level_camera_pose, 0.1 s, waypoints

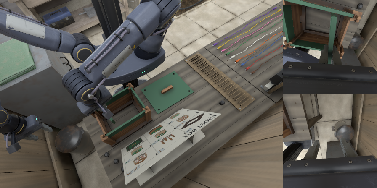R -494 576 122, 0 100 0, -84 0 -54, 56. L -209 515 212, -9 99 11, -77 0 -64, 8. Base. Camera 777, -8 88 46, 100 9 0
R376644281500600500416500446056 L448629303491599511423500436008 B500500500

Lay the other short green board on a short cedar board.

R377644281500600501416501446056 L437631297492599511422500438000
